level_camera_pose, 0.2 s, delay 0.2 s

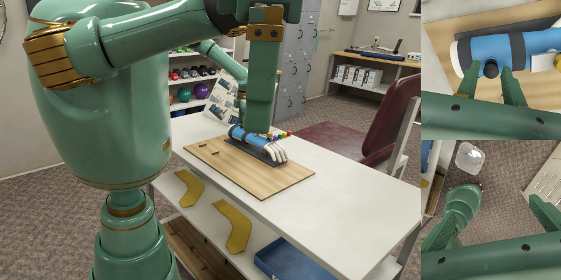R 52 84 284, 0 100 0, -18 0 -98, 110. L 165 497 1263, 0 100 1, 26 1 -97, 33. Base. Camera 620, 1 42 91, 100 -3 0
R513521321500600500482500402110 L541624566500600501526501403033 B500500500

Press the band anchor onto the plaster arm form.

L540612564
